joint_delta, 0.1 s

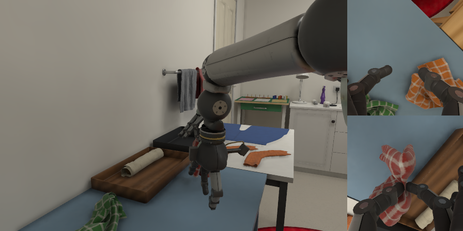R joints 107 18 -106 92 -64 10 121, 587 1 180, 16 21 -97, 67 69 26, 0, tips 0 -10 144, 23 85 142, 0 7 146, -23 83 143. L joints 113 66 -116 120 -77 5 88, 450 332 137, 5 -6 -100, -57 82 -7, 40, tips 0 30 145, 23 -103 129, 0 -28 147, -23 -102 129. Torso joints 697. Camera 283 869 448, 43 -88 -19, -90 -44 0

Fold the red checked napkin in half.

R490522507527521438568500t500508497i500500500m500486494r500505497 L500500500500499500500501t500500500i500500500m500499500r500500500
